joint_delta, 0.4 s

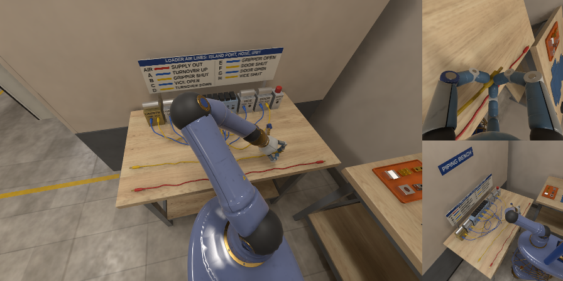R joints -34 50 -61 131 -10 10 152, 376 -279 55, -4 -70 -71, -89 -31 35, 10, tips 0 -14 132, 9 5 130, -11 8 133. Torso joints 543. Base. Head -12 52. Camera 15 135 711, 60 -13 -79, -21 -98 0

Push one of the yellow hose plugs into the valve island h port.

R310478286542447491454490t500511492i496498498m513488487 B500500500
